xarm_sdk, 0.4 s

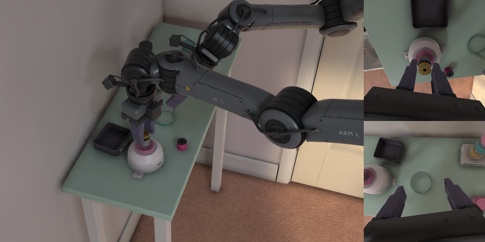R 588 -192 97, 56 8 -83, 14 -99 0, 80. L 630 -23 102, 0 0 -100, -45 -89 0, 32. Base. Camera 374 882 1094, 12 -69 -71, -98 -18 1
right.set_servo_cartesian([587.7, -191.8, 96.9, -179.8, -34.2, 8.0])
right.set_gripper_position(720)
left.set_servo_cartesian([629.6, -23.2, 102.2, 180.0, 0.0, -27.0])
left.set_gripper_position(287)
base.move(0.0, 0.0, 0.0)

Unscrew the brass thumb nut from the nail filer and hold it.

right.set_servo_cartesian([587.8, -191.7, 97.1, -179.8, -34.2, 8.0])
left.set_servo_cartesian([629.5, -23.7, 102.2, 179.9, 0.0, -30.9])
base.move(0.1, 0.0, 0.0)
